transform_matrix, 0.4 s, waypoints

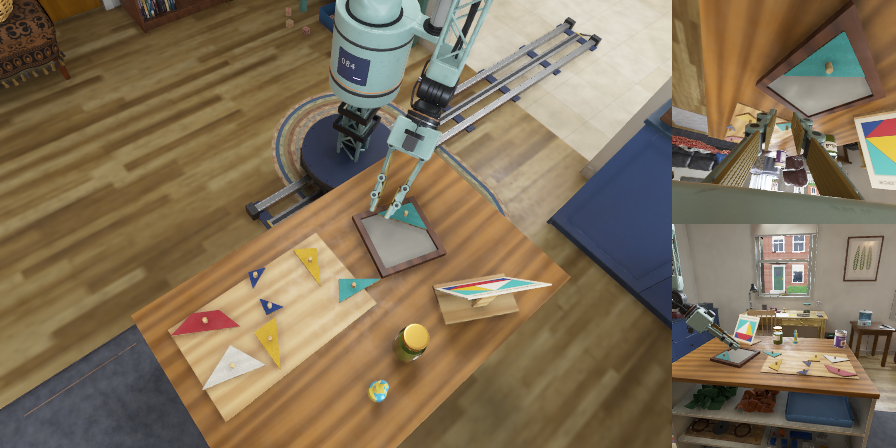R 632 380 109, 69 5 -72, -8 100 0, 32. Base. Camera 1285 527 1099, -46 -20 -86, -52 85 9
matrix: -0.722 -0.076 0.688 0.632 -0.058 0.997 0.050 0.380 -0.689 -0.004 -0.724 0.109; gripper: 0.032
base: 0.000 0.000 0.000

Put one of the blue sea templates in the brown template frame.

matrix: -0.710 -0.176 0.681 0.754 -0.122 0.984 0.127 0.297 -0.693 0.007 -0.721 0.110
